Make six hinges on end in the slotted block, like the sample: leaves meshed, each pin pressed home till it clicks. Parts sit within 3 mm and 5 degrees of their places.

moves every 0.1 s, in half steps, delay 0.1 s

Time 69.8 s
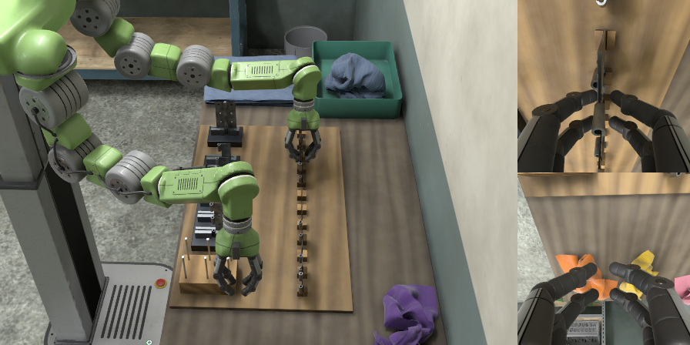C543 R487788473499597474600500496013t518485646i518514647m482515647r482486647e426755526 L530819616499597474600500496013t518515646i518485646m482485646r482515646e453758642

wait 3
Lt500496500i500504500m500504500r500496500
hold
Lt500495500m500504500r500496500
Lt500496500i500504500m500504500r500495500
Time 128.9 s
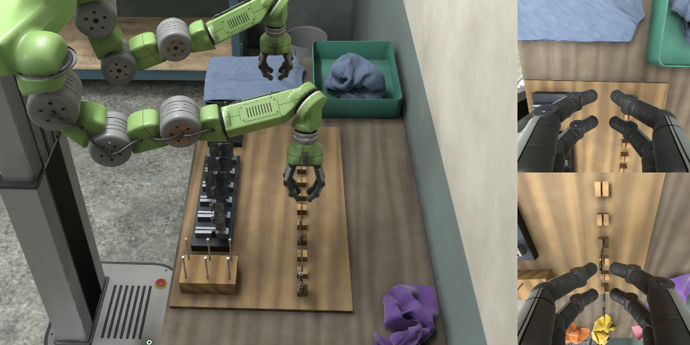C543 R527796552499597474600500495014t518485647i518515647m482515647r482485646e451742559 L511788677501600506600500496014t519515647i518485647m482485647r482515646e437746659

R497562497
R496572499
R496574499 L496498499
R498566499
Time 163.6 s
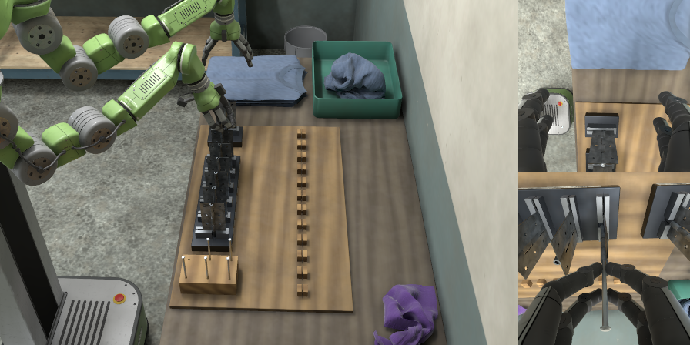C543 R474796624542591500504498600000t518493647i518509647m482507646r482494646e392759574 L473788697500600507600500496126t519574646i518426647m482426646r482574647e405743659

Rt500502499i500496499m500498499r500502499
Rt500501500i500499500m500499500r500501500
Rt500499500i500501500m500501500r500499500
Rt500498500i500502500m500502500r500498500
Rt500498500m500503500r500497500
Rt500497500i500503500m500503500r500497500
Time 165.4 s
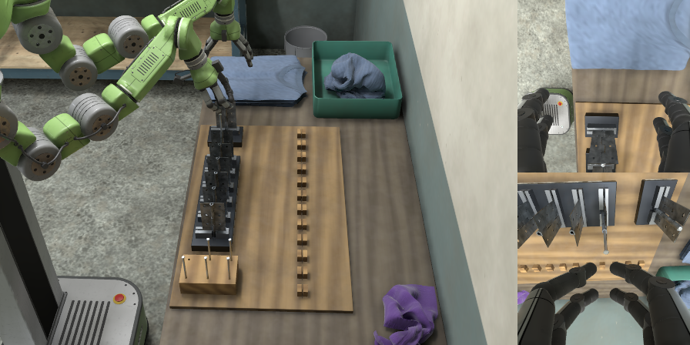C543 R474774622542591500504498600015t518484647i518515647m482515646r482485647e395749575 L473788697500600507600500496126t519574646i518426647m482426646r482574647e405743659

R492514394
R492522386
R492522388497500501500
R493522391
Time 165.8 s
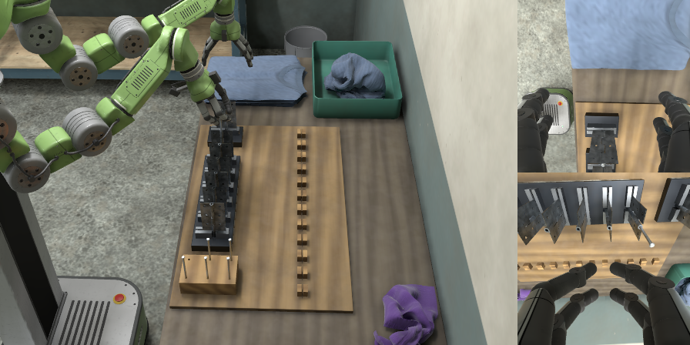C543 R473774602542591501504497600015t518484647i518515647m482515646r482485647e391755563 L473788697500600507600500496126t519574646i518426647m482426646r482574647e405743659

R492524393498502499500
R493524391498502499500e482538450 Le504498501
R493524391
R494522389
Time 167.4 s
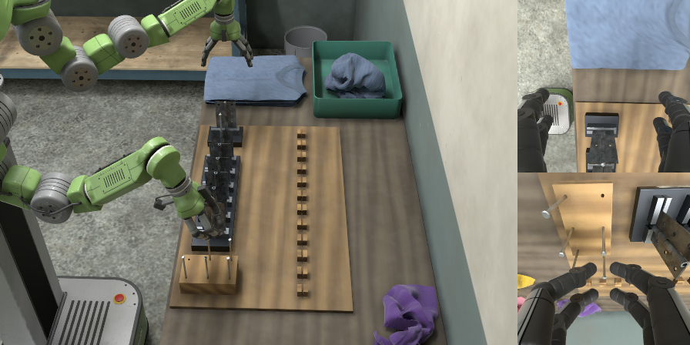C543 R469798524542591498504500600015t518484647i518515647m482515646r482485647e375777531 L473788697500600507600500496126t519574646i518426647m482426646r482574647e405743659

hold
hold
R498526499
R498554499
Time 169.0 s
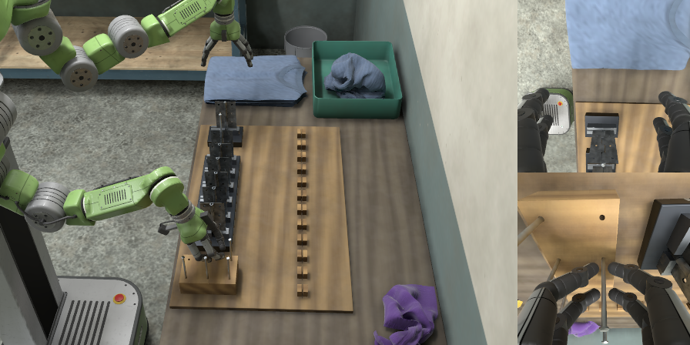C543 R469820524542591498504500600008t518488647i518512647m482513646r482488647e369785532 L473788697500600507600500496126t519574646i518426647m482426646r482574647e405743659

Rt500505500i500494500m500495500r500505500
Rt500505500i500494500m500495500r500505500
Rt500500499i500499499m500495500r500504500
Rt500504498i500494497m500497498r500503498
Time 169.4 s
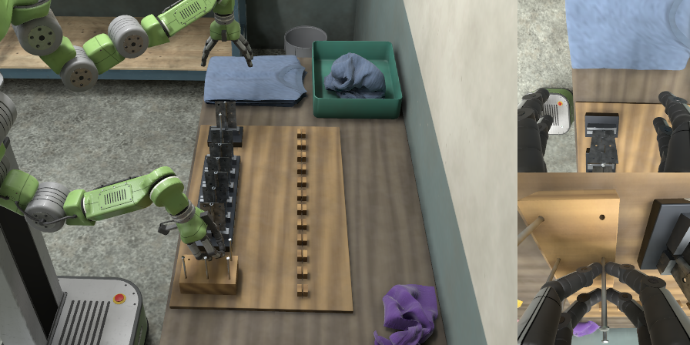C543 R469820524542591498504500600002t518491648i518509648m482507647r482493647e369785532 L473788697500600507600500496126t519574646i518426647m482426646r482574647e405743659

Rt500505497i500492496m500496497r500505497
hold
R498494499t500505498
R498472499m500496499
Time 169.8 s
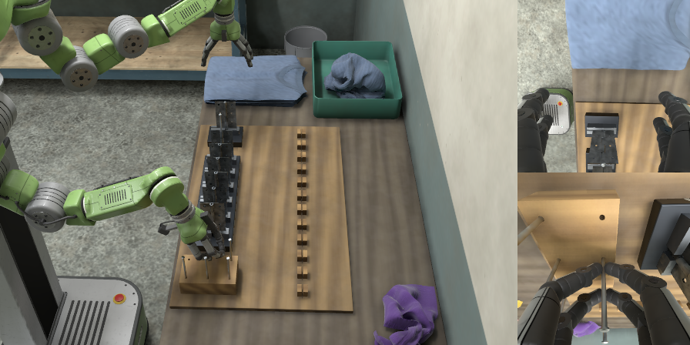C543 R469820524542591498504500600001t518492647i518508647m482507646r482494646e369785532 L473788697500600507600500496126t519574646i518426647m482426646r482574647e405743659

R498446499
R498424499
R499414502
R500408515e531470502 Le502498501
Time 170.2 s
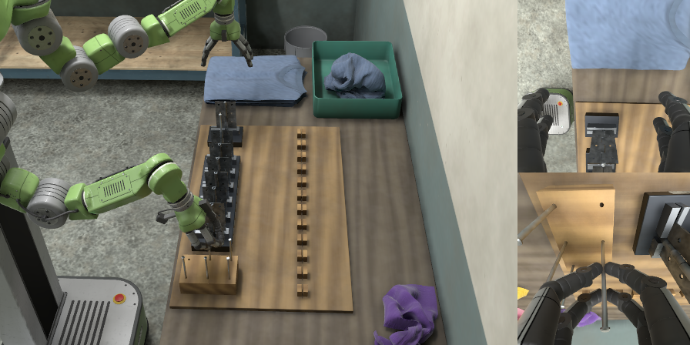C543 R469805524542591498504500600001t518492647i518508647m482507646r482494646e373780532 L473788697500600507600500496126t519574646i518426647m482426646r482574647e405743659

R499408529
R500410546
R501414561
R502424572
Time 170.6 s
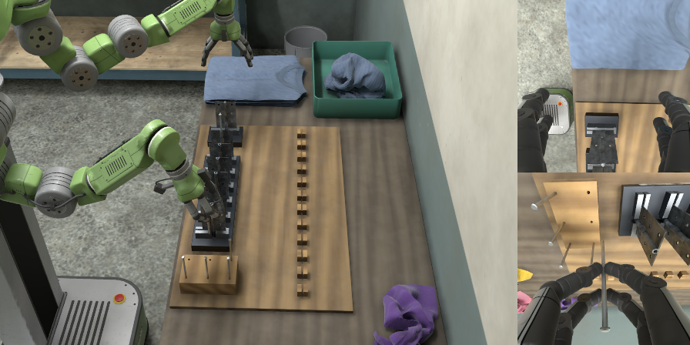C543 R470788532542591498504500600001t518492647i518508647m482507646r482494646e377774533 L473788697500600507600500496126t519574646i518426647m482426646r482574647e405743659

R502438580
R502464593
R503488602
R503500604
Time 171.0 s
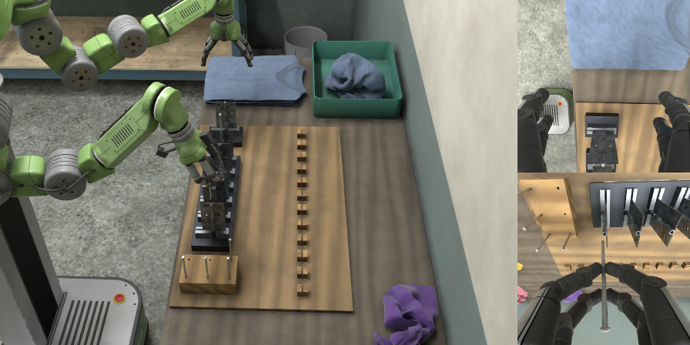C543 R471778554542591498504501600001t518492647i518508647m482507646r482494646e383765542 L473788697500600507600500496126t519574646i518426647m482426646r482574647e405743659

R502500606503500499500
R502500606
R503500604
R503500604
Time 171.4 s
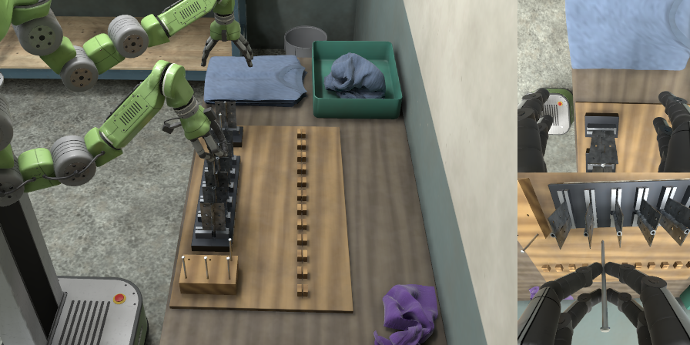C543 R472778577542591498505500600001t518492647i518508647m482507646r482494646e386762551 L473788697500600507600500496126t519574646i518426647m482426646r482574647e405743659

R502500606
R501500603
R502500599
R501498582
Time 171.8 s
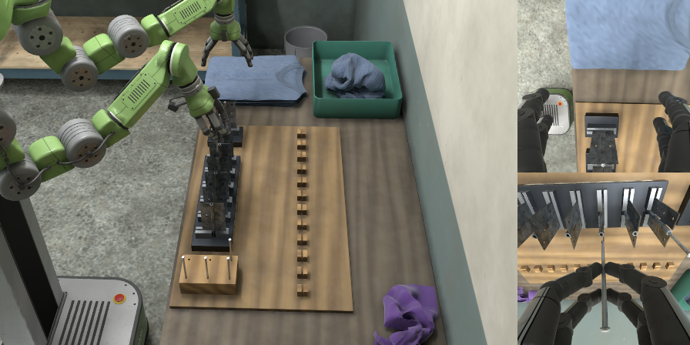C543 R473778600542591498505500600001t518492647i518508647m482507646r482494646e390757563 L473788697500600507600500496126t519574646i518426647m482426646r482574647e405743659

R499498556
R498498527
hold
hold
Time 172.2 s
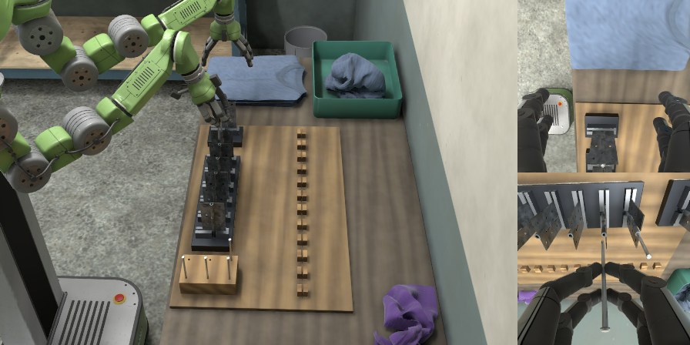C543 R473778609542591498505500600001t518492647i518508647m482507646r482494646e391755567 L473788697500600507600500496126t519574646i518426647m482426646r482574647e405743659

hold
hold
R498498499
R496504501
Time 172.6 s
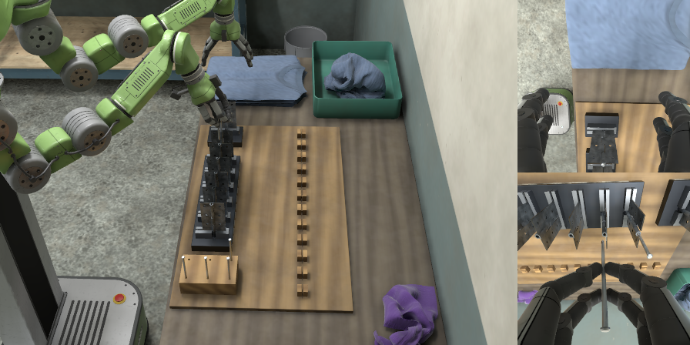C543 R473778608542591498504500600001t518492647i518508647m482507646r482494646e391755567 L473788697500600507600500496126t519574646i518426647m482426646r482574647e405743659

R491514501502500501500
R492518499
R496514499
R503510499
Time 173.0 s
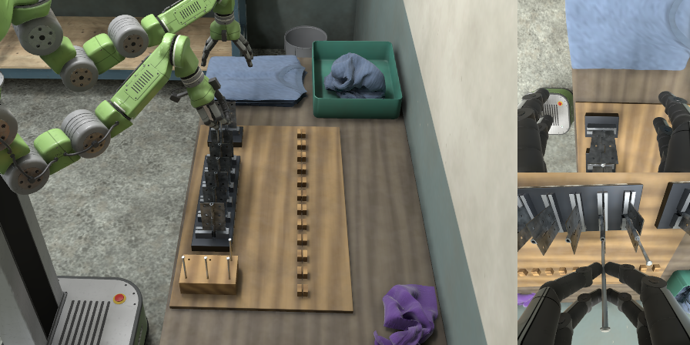C543 R472782609542591499504499600001t518492647i518508647m482507646r482494646e390757566 L473788697500600507600500496126t519574646i518426647m482426646r482574647e405743659

R505508497
R503506499
R499506497
R497506497
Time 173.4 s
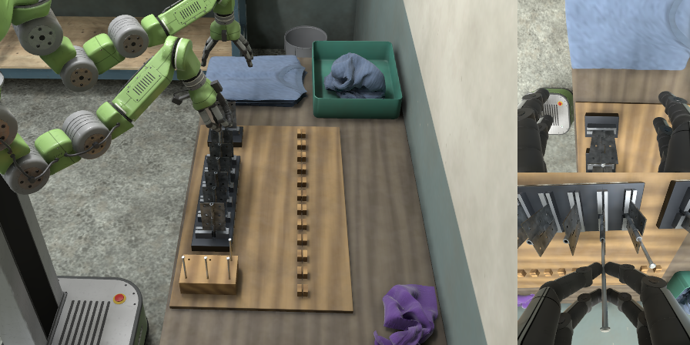C543 R473784609542591499504499600001t518492647i518508647m482507646r482494646e390757566 L473788697500600507600500496126t519574646i518426647m482426646r482574647e405743659

hold
hold
hold
R496514499
R496528499
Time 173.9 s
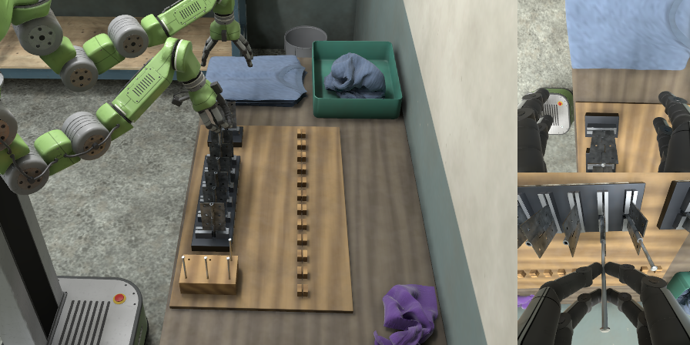C543 R473784609542591499504499600001t518492647i518508647m482507646r482494646e390758566 L473788697500600507600500496126t519574646i518426647m482426646r482574647e405743659

R497536497
R499536497
R499534497
R497530497
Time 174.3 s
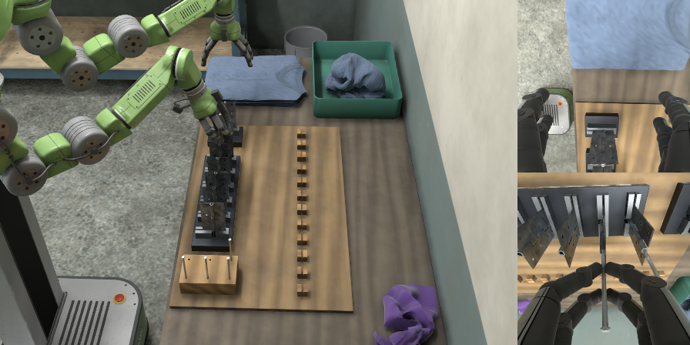C543 R473792609542591499505499600001t518492647i518508647m482507646r482494646e389762565 L473788697500600507600500496126t519574646i518426647m482426646r482574647e405743659

R496516499
R496504499
hold
hold
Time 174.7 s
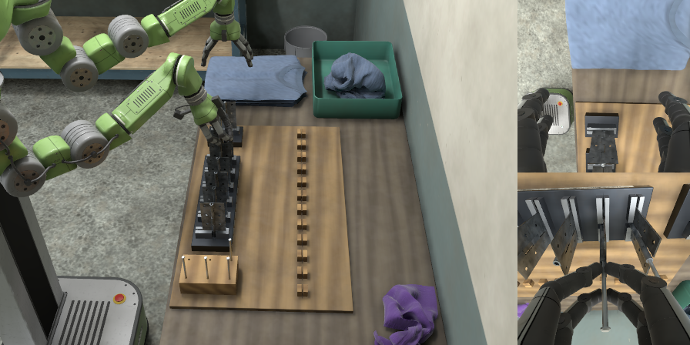C543 R473796609542591499504499600001t518492647i518508647m482507646r482494646e388764565 L473788697500600507600500496126t519574646i518426647m482426646r482574647e405743659

R499498497t500503499i500495498m500497499r500503499
Rt500501500i500498500m500499500r500501500
Rt500499500i500501500m500501500r500499500
Rt500499500i500501500m500501500r500499500
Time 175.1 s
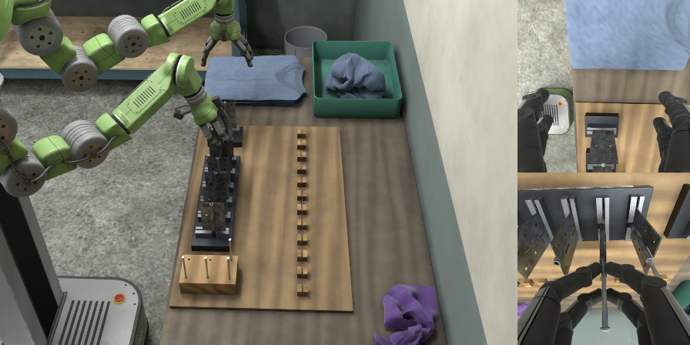C543 R473796609542591499504499600003t518491647i518510648m482508646r482493646e389764565 L473788697500600507600500496126t519574646i518426647m482426646r482574647e405743659

Rt500498500i500502500m500502500r500498500
Rt500498500i500503500m500503500r500497500
Rt500495500i500506500m500506500r500494500
Ri500504499r500494500
Rr500495500
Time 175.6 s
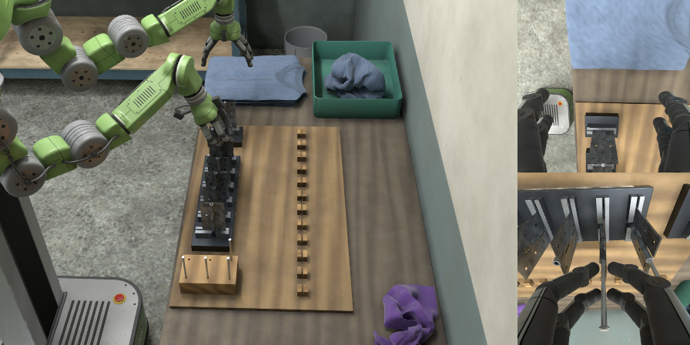C543 R473796609542591499504499600012t518486647i518514647m482513646r482488646e389764565 L473788697500600507600500496126t519574646i518426647m482426646r482574647e405743659

hold
R497494497m500501500
R497470497
R497444497
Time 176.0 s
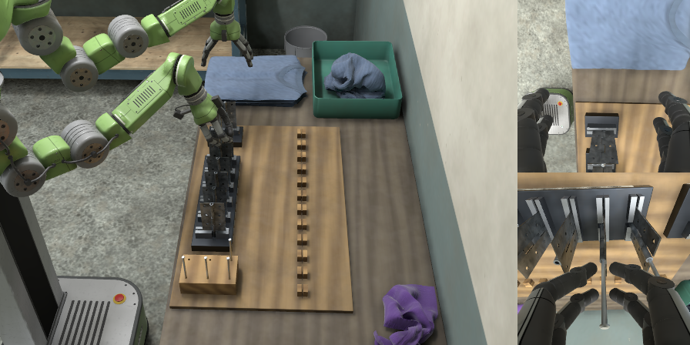C543 R473793609542591499504499600014t518485647i518515647m482515646r482485646e389762565 L473788697500600507600500496126t519574646i518426647m482426646r482574647e405743659

R498422499
R497414497
R500412487
R501424471
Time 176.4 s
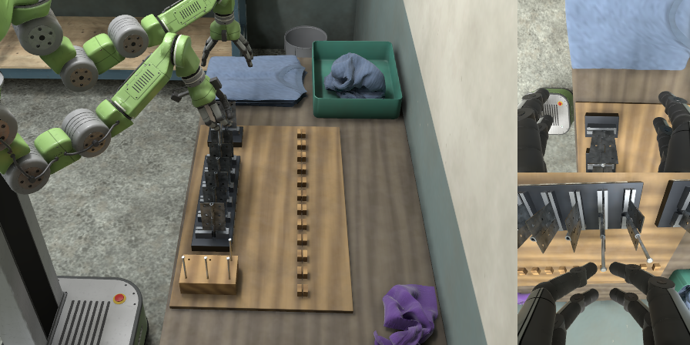C543 R473776608542591499504499600014t518485647i518515647m482515646r482485646e391753567 L473788697500600507600500496126t519574646i518426647m482426646r482574647e405743659

R505464439
R508502408
R509524392
R510526390
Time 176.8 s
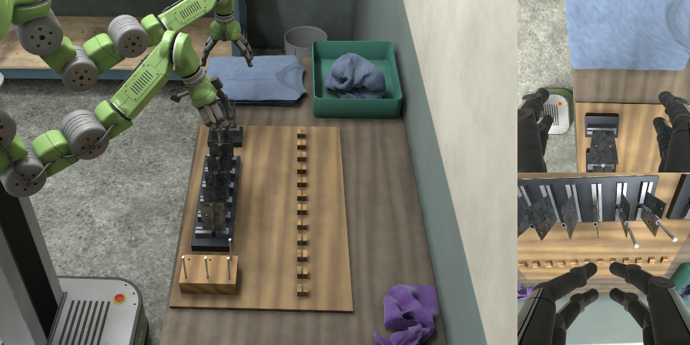C543 R475774591542591500504499600014t518485647i518515647m482515646r482485646e390755558 L473788697500600507600500496126t519574646i518426647m482426646r482574647e405743659

R509526392
R508526396498502499500
R510526396
R511524394498500499500
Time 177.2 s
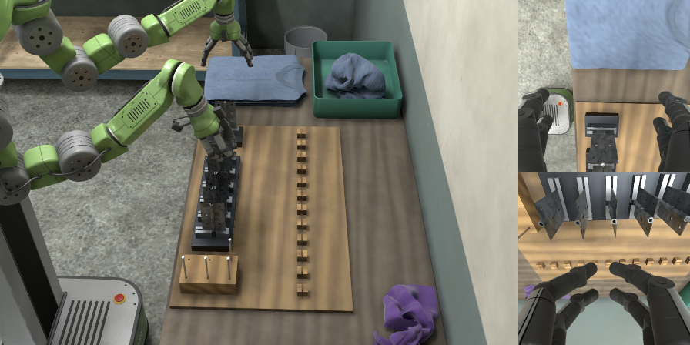C543 R478779571542591499505499600014t518485647i518515647m482515646r482485646e388760550 L473788697500600507600500496126t519574646i518426647m482426646r482574647e405743659

R509526392
R509526392
R509526394
R508530396
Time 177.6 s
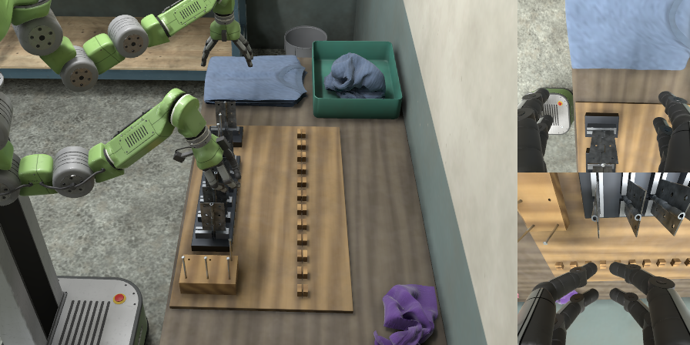C543 R480784548542591499504499600014t518485647i518515647m482515646r482485646e387764540 L473788697500600507600500496126t519574646i518426647m482426646r482574647e405743659

R508540402
R508550410
R506546428
R503536453
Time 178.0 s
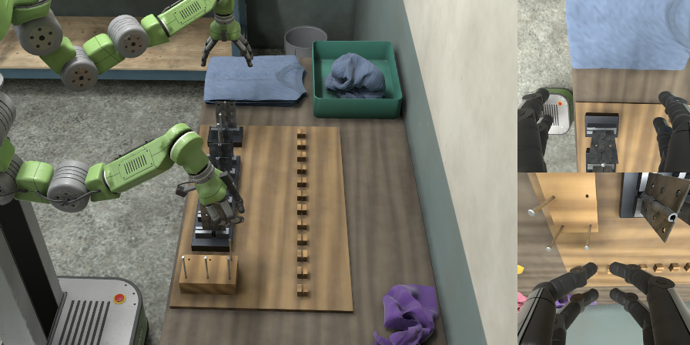C543 R483795526542591499504499600014t518485647i518515647m482515646r482485646e386770531 L473788697500600507600500496126t519574646i518426647m482426646r482574647e405743659

R501520477
R498506493
hold
hold
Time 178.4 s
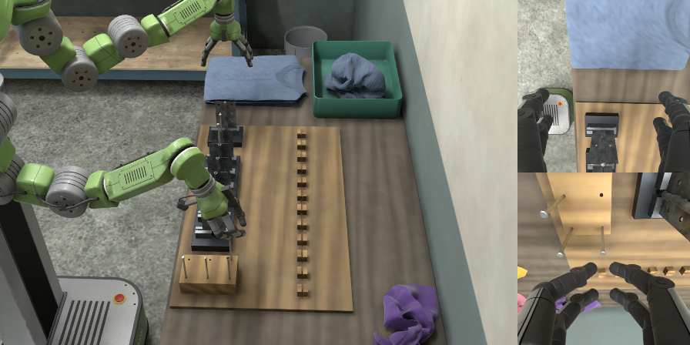C543 R483798524542591499504499600014t518485647i518515647m482515646r482485646e386771530 L473788697500600507600500496126t519574646i518426647m482426646r482574647e405743659

hold
hold
R499526497
R499554497
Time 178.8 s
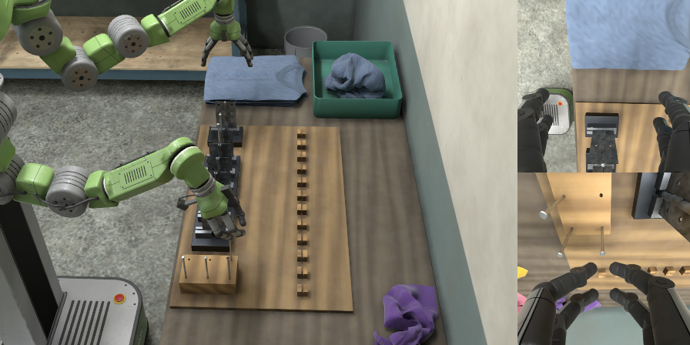C543 R483800524542591498505500600014t518485647i518515647m482515646r482485646e385772530 L473788697500600507600500496126t519574646i518426647m482426646r482574647e405743659

R496576499
R496584499
R496574499
R498552499
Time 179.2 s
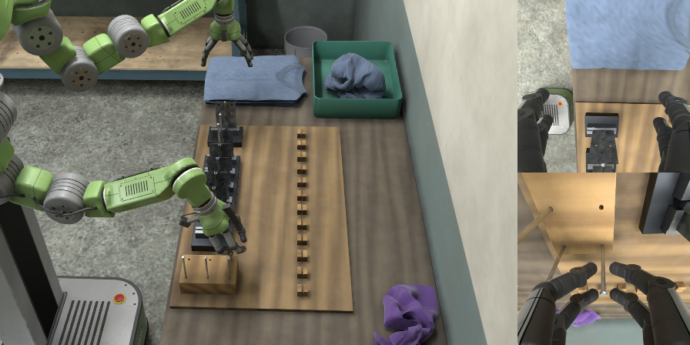C543 R483816523542591498505500600014t518485647i518515647m482515646r482485646e382778531 L473788697500600507600500496126t519574646i518426647m482426646r482574647e405743659

R498528499
R496508499498500499500
hold
R498498499
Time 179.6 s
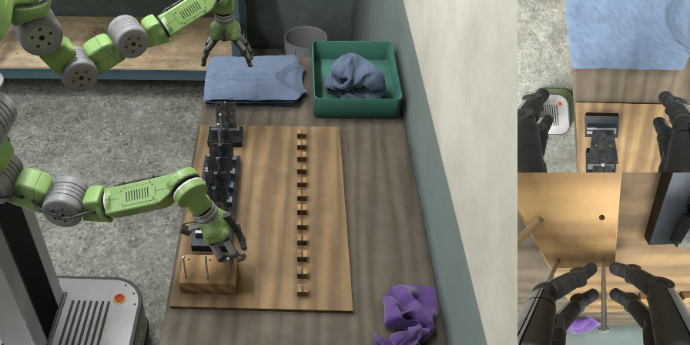C543 R483820523542591498505500600014t518485647i518515647m482515646r482485646e381780531 L473788697500600507600500496126t519574646i518426647m482426646r482574647e405743659

Rt500504499i500497500m500498500r500502500
Rt500506499i500495500m500495500r500504500
Rr500504500
Rt500505500i500495500m500495500r500504500
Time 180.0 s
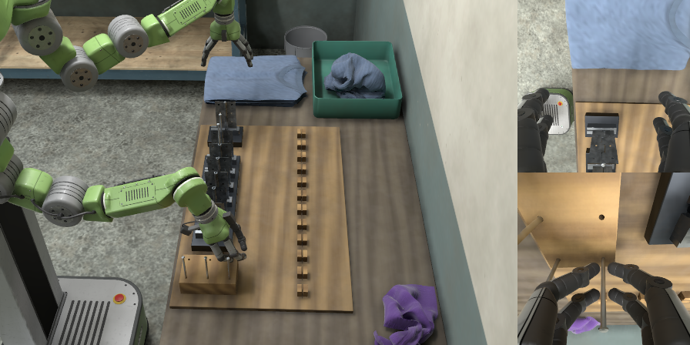C543 R483820524542591498505500600005t518490646i518511647m482511647r482488646e381780531 L473788697500600507600500496126t519574646i518426647m482426646r482574647e405743659

Rt500504500i500495500m500495500r500504500
Rt500499500i500498500m500495500r500504500
Ri500500499m500495500r500505500
Rt500502500i500497499m500499500r500501500
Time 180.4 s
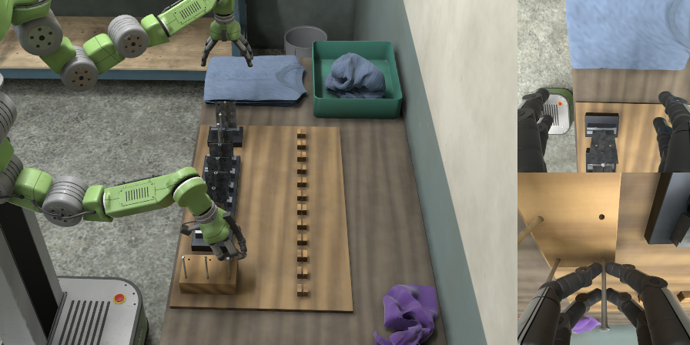C543 R483820524542591498505500600003t518490647i518510647m482507647r482492647e381780531 L473788697500600507600500496126t519574646i518426647m482426646r482574647e405743659

Rt500506499i500493498m500496498r500504498
hold
Rt500505498i500492497m500495498r500504498
Ri500493497r500504498
R499494497
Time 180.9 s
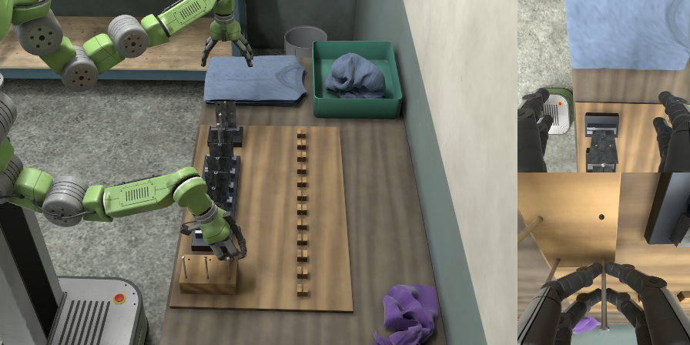C543 R483820524542591498505500600001t518492647i518509647m482506646r482493646e381780531 L473788697500600507600500496126t519574646i518426647m482426646r482574647e405743659

R499472497
R498446499
R498426499
R497416501
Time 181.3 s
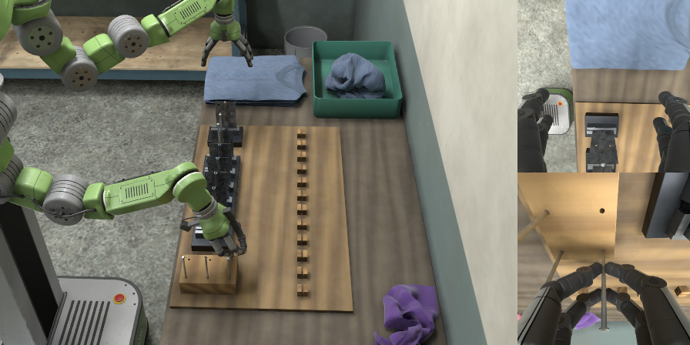C543 R483812523542591498505500600001t518492647i518509647m482506646r482493646e383776531 L473788697500600507600500496126t519574646i518426647m482426646r482574647e405743659

R494410513
R493408529
R492412546
R490416558
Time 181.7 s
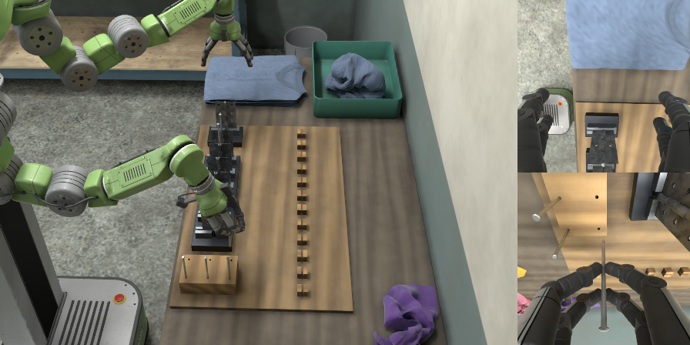C543 R482793528543590498505501600001t518492647i518509647m482506646r482493646e386768533 L473788697500600507600500496126t519574646i518426647m482426646r482574647e405743659

R487424567
R486436577502500501500
R485460587
R484484598
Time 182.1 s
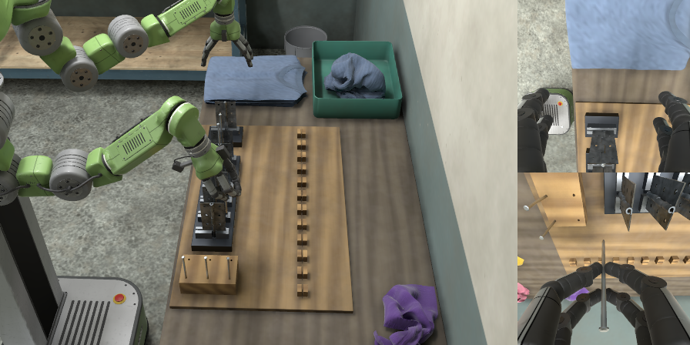C543 R480780541542590498505500600001t518492647i518509647m482506646r482493646e387762537 L473788697500600507600500496126t519574646i518426647m482426646r482574647e405743659

R482498601
R482500601
R482502601
R482502601
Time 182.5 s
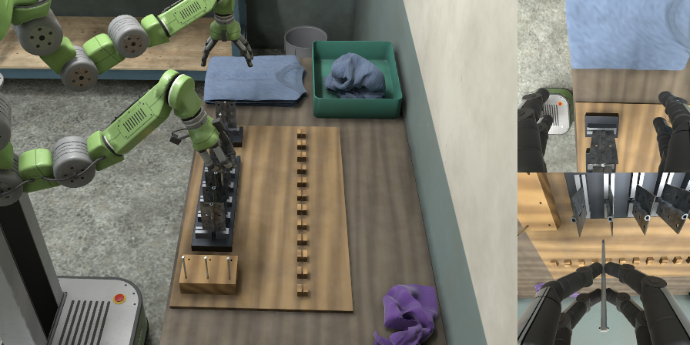C543 R477778566542591498505500600001t518492647i518509647m482506646r482493646e386759548 L473788697500600507600500496126t519574646i518426647m482426646r482574647e405743659

R482500601
R482500597e507492544
R484500577e507494538
R489500553e504494527
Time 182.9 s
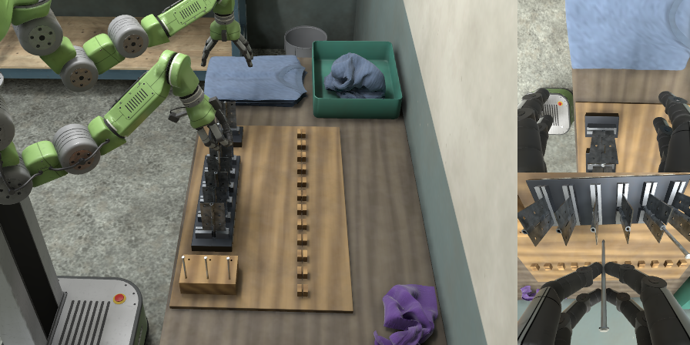C543 R474778586542591498505500600001t518492647i518509647m482506646r482493646e387758555 L473788697500600507600500496126t519574646i518426647m482426646r482574647e405743659

R493498527e504496514
R496498507e503500505
Re502500501
hold
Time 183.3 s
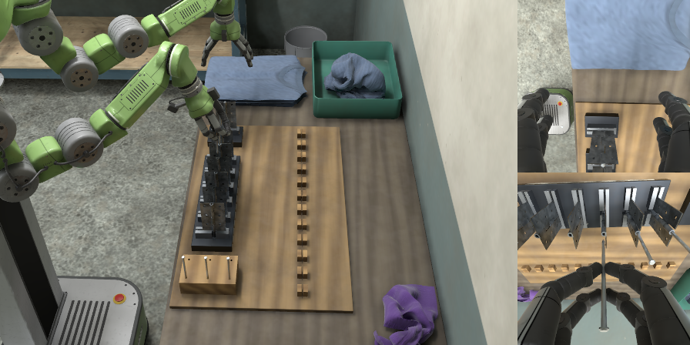C543 R473778594542591498505500600001t518492647i518509647m482506646r482493646e387757558 L473788697500600507600500496126t519574646i518426647m482426646r482574647e405743659

R497500497
R492508499
R489516503
R494518500498500499500
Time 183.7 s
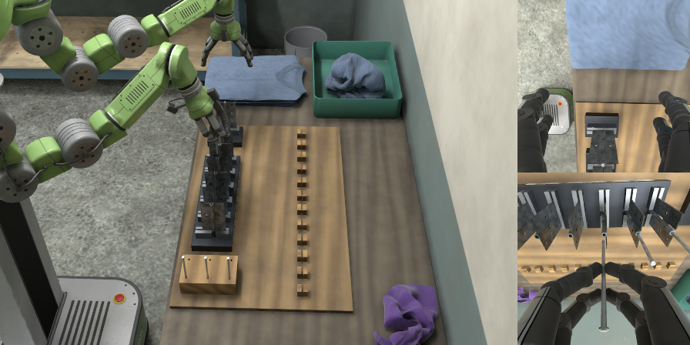C543 R472780594542591498505500600001t518492647i518509647m482506646r482493646e386758558 L473788697500600507600500496126t519574646i518426647m482426646r482574647e405743659

R501512498
R503508499
R503508497
R501508496
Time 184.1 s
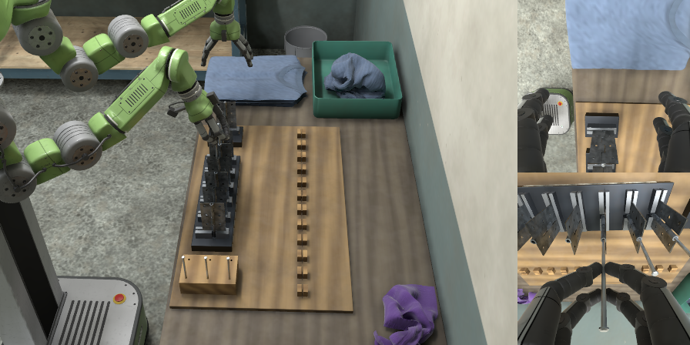C543 R472783594542591497505501600001t518492647i518509647m482506646r482493646e387759558 L473788697500600507600500496126t519574646i518426647m482426646r482574647e405743659

R499506497
hold
R496500499
hold
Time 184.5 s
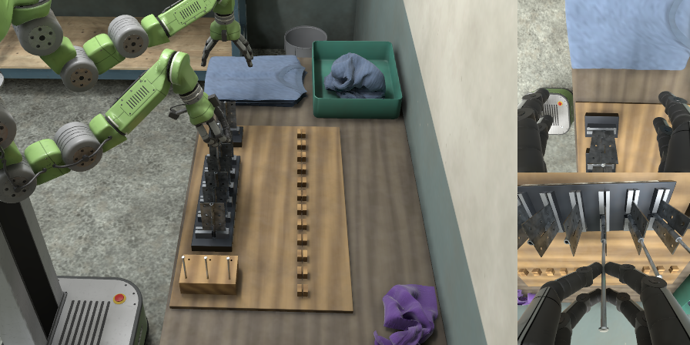C543 R473784594542591497505501600001t518492647i518509647m482506646r482493646e386760558 L473788697500600507600500496126t519574646i518426647m482426646r482574647e405743659

hold
R497514497
R497530497
R499536497
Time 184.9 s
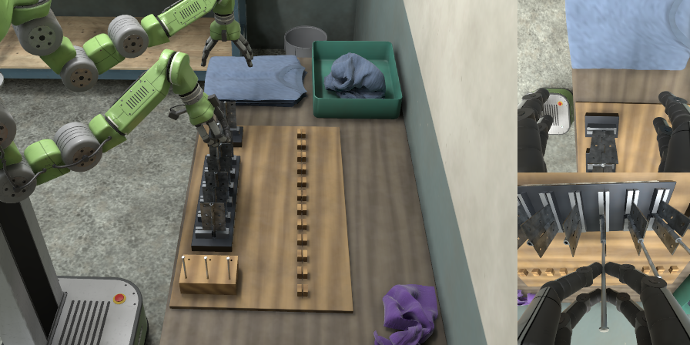C543 R472786594542591497505501600001t518492647i518509647m482506646r482493646e386762558 L473788697500600507600500496126t519574646i518426647m482426646r482574647e405743659

R499534497
R497534497
R496530499
R496518499
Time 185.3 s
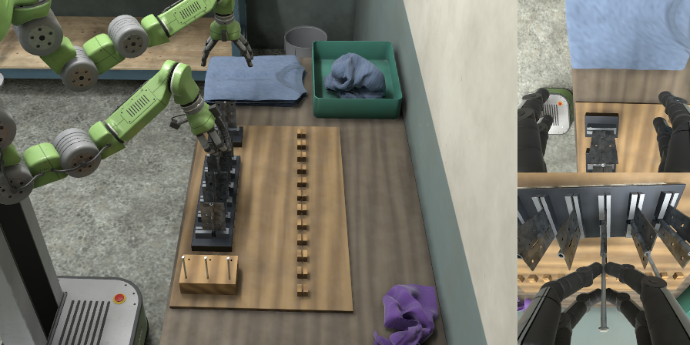C543 R473793594542591497505501600001t518492647i518509647m482506646r482493646e385764557 L473788697500600507600500496126t519574646i518426647m482426646r482574647e405743659

hold
R499498497
R499498497
Rt500503499i500495498m500497499r500503499
